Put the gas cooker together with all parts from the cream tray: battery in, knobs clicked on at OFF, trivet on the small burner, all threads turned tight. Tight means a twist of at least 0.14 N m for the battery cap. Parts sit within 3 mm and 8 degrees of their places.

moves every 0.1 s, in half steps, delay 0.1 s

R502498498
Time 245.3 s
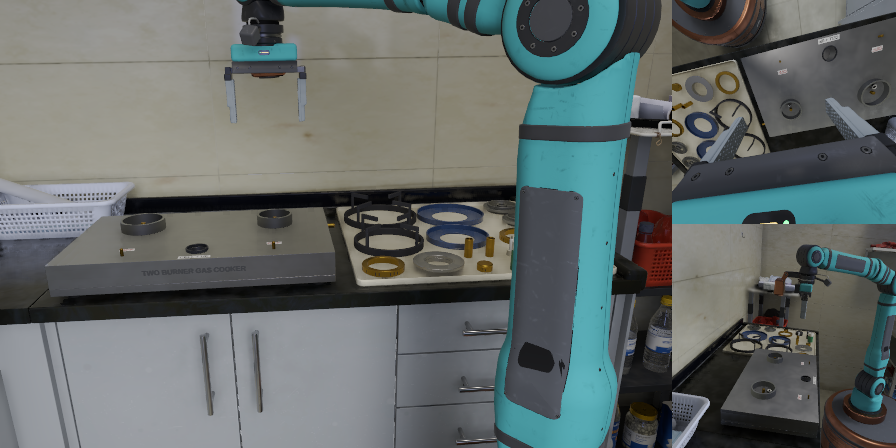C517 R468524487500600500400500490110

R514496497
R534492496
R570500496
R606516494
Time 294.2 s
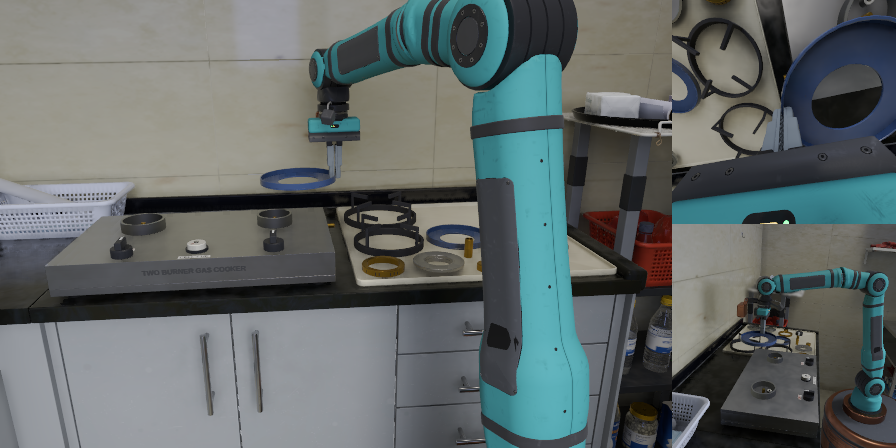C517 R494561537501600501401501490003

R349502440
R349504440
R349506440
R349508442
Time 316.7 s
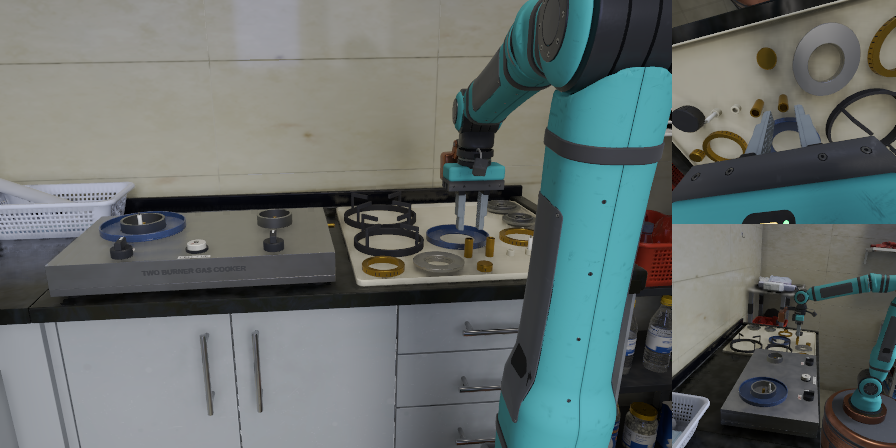C517 R566581501500600500401499490031

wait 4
R498498498
hold
hold
hold
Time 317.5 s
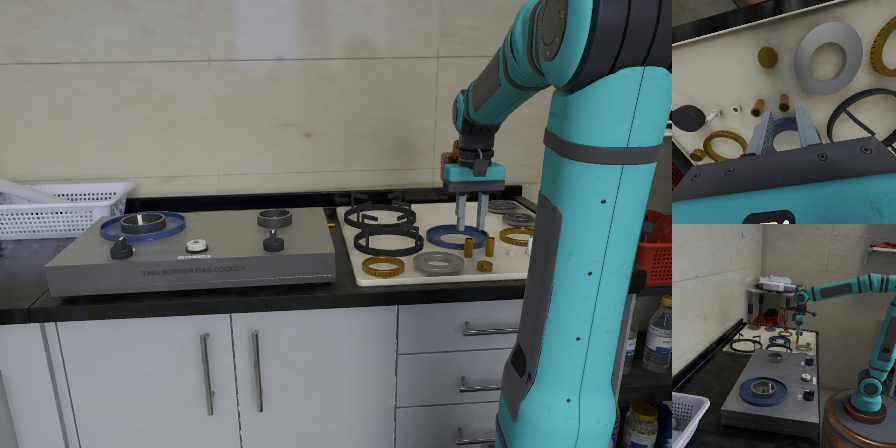C517 R566581501500600500401500490031

R498514498
R498530498
R500542498
R500544500
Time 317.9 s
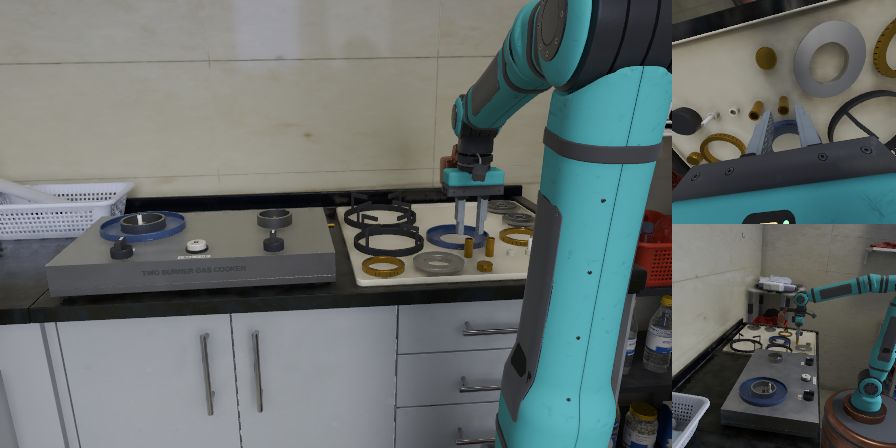C517 R566585501500600500401500490031

R500534498
R500520498
hold
hold
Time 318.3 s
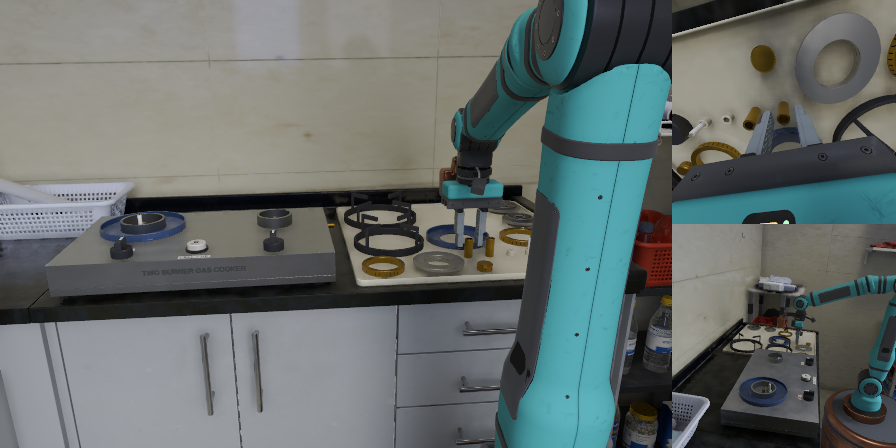C517 R566590501500600500401500490031

hold
R500498500500500500477
hold
hold
hold
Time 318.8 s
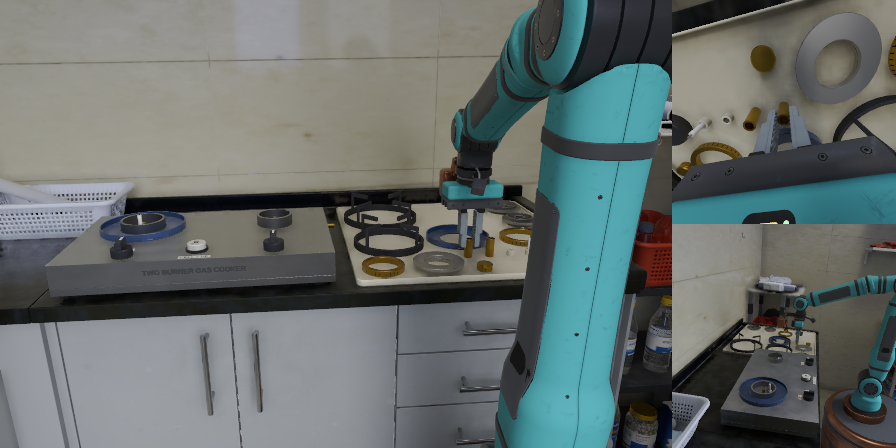C517 R566590502500600500401500490016

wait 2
R500476498
R494452498
R468422498
R436406499
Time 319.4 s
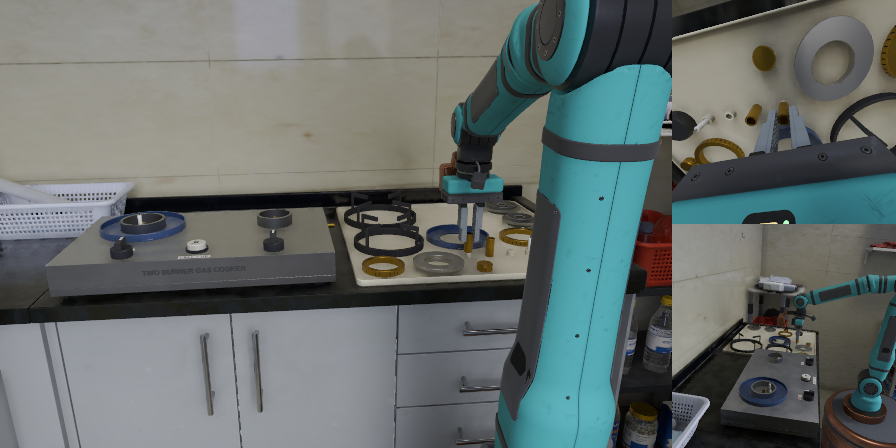C517 R564584502500600500400500490016

R396406499
R370416501
R352430502
R346440502500500502500
